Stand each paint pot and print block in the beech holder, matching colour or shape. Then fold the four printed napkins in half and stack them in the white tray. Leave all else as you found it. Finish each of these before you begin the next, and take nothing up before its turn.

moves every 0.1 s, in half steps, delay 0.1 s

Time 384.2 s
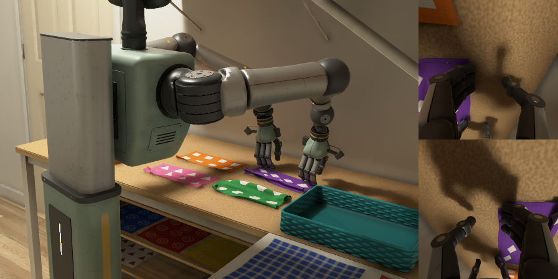C516 R594641633504597524433520429047t500467645i523534647m500532647r477532647e577545547 L563642669524597506563480575048t500533645i523469646m500468646r477468647e477540661

R499500506 Le499512504
R499500504 L496500501
R500500502 L496500501i500498500
hold
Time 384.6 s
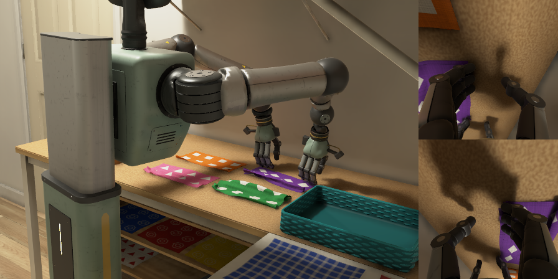C516 R594641635504597524433520429047t500467645i523531647m500532647r477532647e576545548 L563642670524597506563480575048t500533645i523468647m500468646r477468647e476541663

hold
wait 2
R498486498t500503500i500496500m500497500r500497500 L496486499t500496500i500503500m500503500r500503500
R493472497t500502500i500498500m500499500r500499500 L493472495t500498500i500501500m500501500r500501500
R482464490496500499500t500506499i500497499m500497499r500497499e495474505 L483464480503500506500t500493499i500504500m500503500r500503500
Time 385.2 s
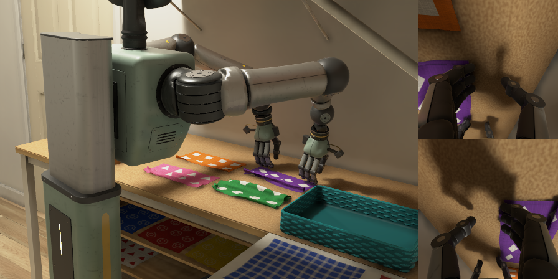C516 R595639635504597525433521429045t500468645i523529647m500531647r477531647e576544548 L562640670524597506563480575045t500532645i523469647m500469646r477469647e476540663

R471466482490498497500t500511498i500495499m500494499r500494499 L470466462502500512500t500489497i500506499m500506499r500506499
R465470481485496496500t500501500i500499500m500498500r500498500 L465472455502500514500t500499500i500503500m500503500r500503500
R463478479483496496500t500502500i500498500m500498500r500498500 L463476455502498516500r500501500
R463482479483498496500t500496502i500502501m500501501r500501501 L461482453500498516500
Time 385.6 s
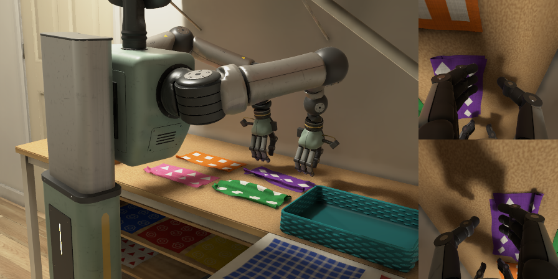C516 R589633631505598517435516426036t500474644i523526646m500527646r477527646e575538548 L556634662516598508564484575036t500526644i523473646m500473646r477473646e475534662

R464484475484498498500t500497501 L463484453500498516500
R459492468486498502500 L461492451496500515500
R460498459489500506500 L459498453491500509500e500492498
R461502457491500507500 L461504457491500507500e495496505
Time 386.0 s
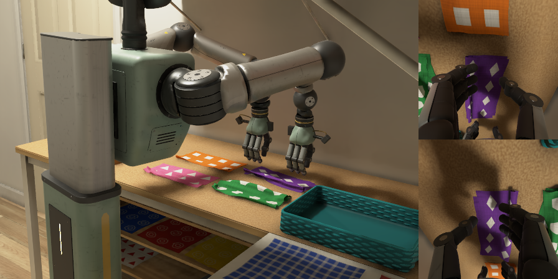C516 R581631624506600506436508424039t500471645i523528647m500528647r477528647e573534550 L548632652505600506565492576039t500529645i523472647m500473646r477473646e477531659

R466502462493500507500 L466504462493500507500
R474504471495500507500 L473504469495500505500
R483502480497500505500 L483502482494500503500
R489500492 L491502491496500503500
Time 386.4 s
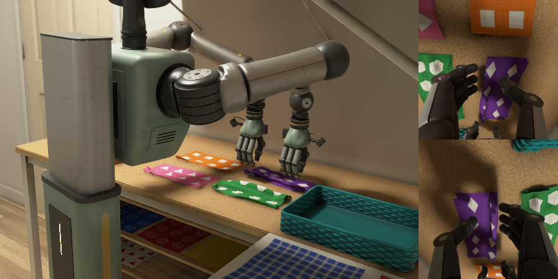C516 R574632617501600501435501424040t500471645i523528647m500528647r477528647e575534546 L542633644501600501565499576039t500529645i523472647m500473646r477473646e475530660

R493498497498500500500
hold
hold
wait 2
R503500506 L503500506
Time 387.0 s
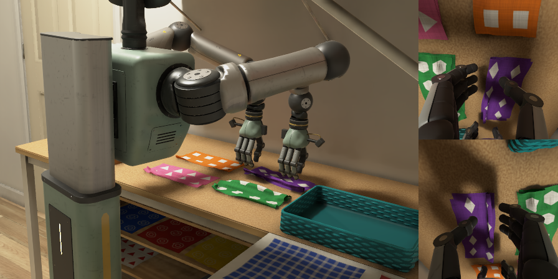C516 R574632616500600500435500424040t500471645i523528647m500528647r477528647e575534546 L541633643500600500565500576039t500529645i523472647m500473646r477473646e475530661

R508504511500502500500 L508502513500502500500
R512508514500506500500 L515506520500504500500
R517508518498506500500 L520510525498506500500
R517508520498506502500 L522510527498506502500
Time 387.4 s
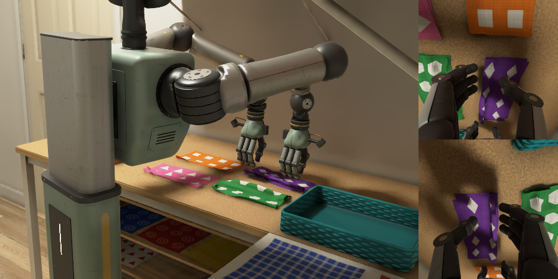C516 R575633618500600500434500425040t500471645i523528647m500528647r477528647e574535548 L544634646500600500566500575039t500529645i523472647m500473646r477473646e476531660

R515510518500506502500 L522510525500506502500
R516516516500504500500 L520514523500506500500
R514520514498504500500 L515520518498504500500
R508524511 L508526515
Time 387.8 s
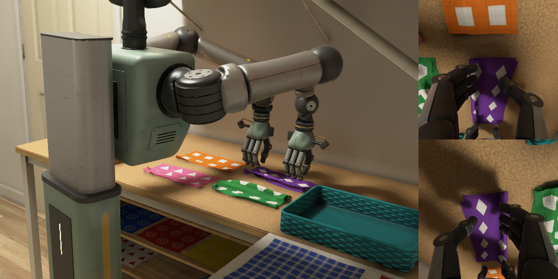C516 R580636622499600499431498428040t500471645i523528647m500528647r477528647e573538554 L549637652499600499569502572039t500529645i523472647m500473646r477473646e480534656

R503526508 L505526507
R501520504500500500500 L503520504500500500500
R500512500 L500514502
R500504498
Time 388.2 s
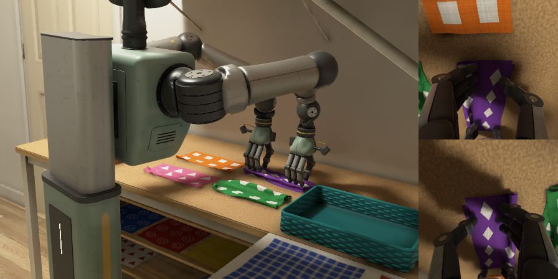C516 R581641625498600498430497429040t500471645i523528647m500528647r477528647e571542557 L551642654498600498570503571039t500529645i523472647m500473646r477473646e483539655

R498500498 L498500498500500500500
L498498498
hold
hold
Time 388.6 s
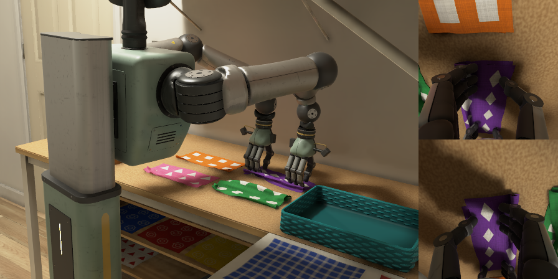C516 R581642625498600498430497429040t500471645i523528647m500528647r477528647e571542557 L551643654497600498570503571039t500529645i523472647m500473646r477473646e483540654

hold
R498500498 L496500501
R498502498 L496502499
R498504498 L498504498
R498504500 L498504498
R498504500
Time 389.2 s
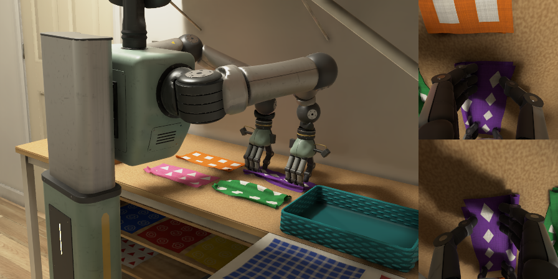C516 R581643624498600498430497429040t500471645i523528647m500528647r477528647e571543557 L551644655498600498570503571039t500529645i523472647m500473646r477473646e483540655

R498504498 L498504498
R496504499
hold
L496504499
R498504498
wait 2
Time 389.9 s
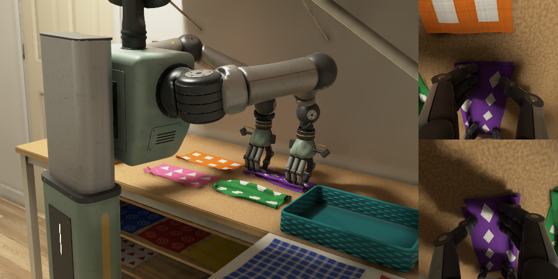C516 R582643625498600499430498429039t500471645i523528647m500528647r477528647e571543558 L551644655498600498570502571039t500529645i523472647m500473646r477473646e483540655

R495504497t500503501i500496500m500496500r500496500 L495504497t500497500i500503500m500503500r500503500
R493504495t500506501i500492500m500493500r500493500 L493504495t500494500i500507500m500506500r500506500
R491504493t500510500i500489500m500490500r500490500 L491504493t500490500i500510500m500509500r500510500
R491504493t500501500i500494500m500495500r500494500 L491504491t500497500i500501500m500501500r500501500
R493504491i500495500m500495500r500495500 L491504491t500492498i500503499m500503499r500503499
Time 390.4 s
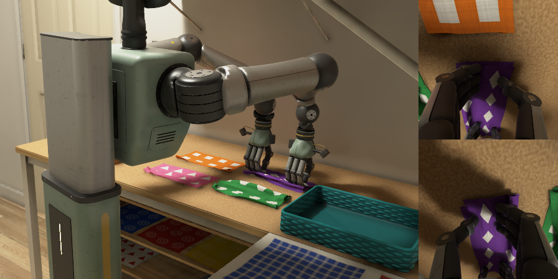C516 R581643624499600499430498429028t500474646i523520647m500520647r477520647e572543557 L550644654498600498570502572028t500525645i523479647m500479646r477479646e483540655

R493504491t500507498i500497499m500498499r500498499 L491504493t500487496i500506498m500506498r500505498
R493504491t500514496i500495498m500496498r500496498 L491504493t500486496r500507498
R493504493t500518495i500494498m500495498r500495498 L491502495m500505499r500505499
R493502495498500502500 L493500497i500504500m500504500r500504500
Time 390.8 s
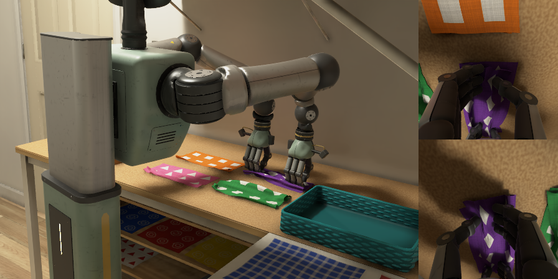C516 R580643623498600498430498428019t500480644i523515646m500516645r477516646e572543556 L549645653498600498570503571013t500515642i523484645m500484645r477484645e482540656

Rt500509497i500496499m500496499r500496499 Lt500496499i500504500m500504500r500503500
R498500498t500505499i500496500m500496500r500496500 Lt500496500m500504500r500503500
Rt500502500i500498500 Li500503500r500503500
Rt500499501r500499500 Lt500499501
